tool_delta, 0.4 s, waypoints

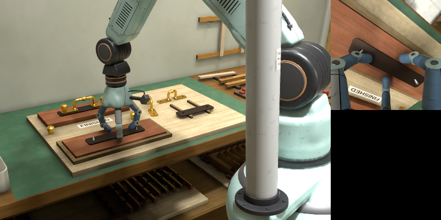R -123 531 1057, 5 100 -2, -80 3 -60, 59, tips 0 -38 137, 32 19 139, -32 19 138. Base. Camera 575, 1 40 92, 100 -2 0

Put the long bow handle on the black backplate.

R492484454499500505501t500501501i500500500m499501500
